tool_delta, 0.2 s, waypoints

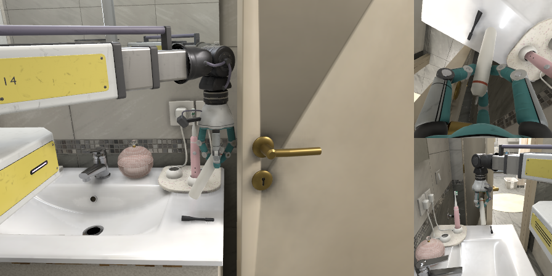R 18 292 744, 0 100 0, 6 0 100, 15, tips 0 -19 146, 14 12 145, -8 5 141. Camera 432, -1 30 95, 100 3 0

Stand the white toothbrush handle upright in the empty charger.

R500500500500500500485t500511495i490484492m502499499
